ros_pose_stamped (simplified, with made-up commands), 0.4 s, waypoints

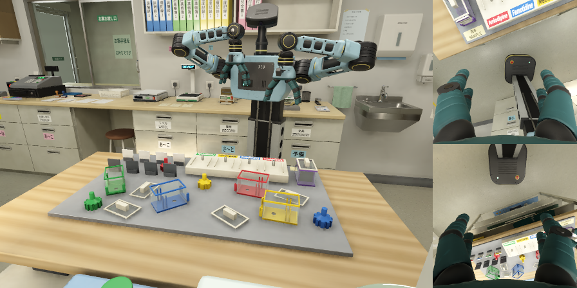R 280 -36 1162, 0 0 -100, 0 100 0, 112, tips 19 -66 131, 19 66 131, -19 66 131, -19 -66 131. L 345 218 1111, 0 0 -100, 0 -100 0, 112, tips 19 66 131, 19 -66 131, -19 -66 131, -19 66 131. Base. Camera 1364 514 1281, -81 -48 -34, -52 86 0
right_pose: {position: {x: 0.2803, y: -0.0363, z: 1.1625}, orientation: {x: 0.000, y: 1.000, z: 0.001, w: 0.000}}
right_gripper: {position: 0.1117}
right_thumb: {thumb_x: 0.0186, thumb_y: -0.0658, thumb_z: 0.1312}
right_index: {index_x: 0.0186, index_y: 0.0657, index_z: 0.1312}
right_middle: {middle_x: -0.0186, middle_y: 0.0657, middle_z: 0.1312}
right_ring: {ring_x: -0.0186, ring_y: -0.0657, ring_z: 0.1312}
left_pose: {position: {x: 0.3453, y: 0.2179, z: 1.1108}, orientation: {x: -1.000, y: -0.001, z: 0.000, w: 0.001}}
left_gripper: {position: 0.1117}
left_thumb: {thumb_x: 0.0186, thumb_y: 0.0661, thumb_z: 0.1310}
left_index: {index_x: 0.0186, index_y: -0.0661, index_z: 0.1310}
left_middle: {middle_x: -0.0186, middle_y: -0.0661, middle_z: 0.1310}
left_ring: {ring_x: -0.0186, ring_y: 0.0662, ring_z: 0.1310}
base: {forward: 0.0000, left: 0.0000, turn_left: 0.000}

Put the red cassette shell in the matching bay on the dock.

right_pose: {position: {x: 0.2835, y: -0.0345, z: 1.1615}, orientation: {x: 0.000, y: 1.000, z: -0.001, w: 0.000}}
left_pose: {position: {x: 0.3485, y: 0.2197, z: 1.1091}, orientation: {x: -1.000, y: -0.001, z: 0.001, w: 0.000}}
base: {forward: 0.0463, left: 0.0337, turn_left: 0.171}
